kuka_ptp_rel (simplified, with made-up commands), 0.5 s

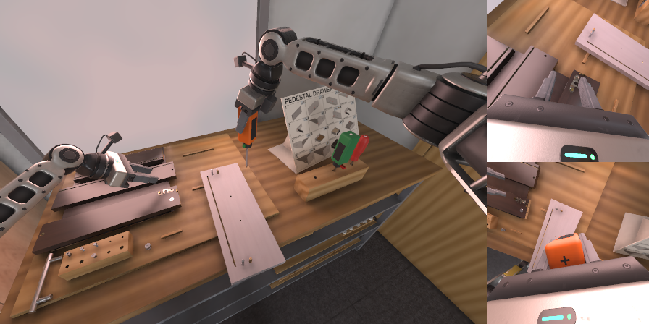R joints 92 23 -81 72 89 -78 -1, 583 -60 274, 23 27 -93, 76 -65 0, 42. L joints 41 45 -38 76 89 -60 -50, 572 245 115, 40 -59 -70, -83 -56 0, 44. Torso joints 480. Base. Camera 124 -9 540, 75 -8 -66, -10 -99 0

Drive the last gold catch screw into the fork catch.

R: PTP_REL {A1 0.01, A2 -0.07, A3 0.00, A4 -0.03, A5 -0.03, A6 -0.02, A7 0.03}
R: GRIP(31.8)
L: PTP_REL {A1 -0.05, A2 0.16, A3 0.08, A4 0.12, A5 0.11, A6 -0.06, A7 0.00}
SET_base({forward 0.0, left 0.0, turn_left -13.57})
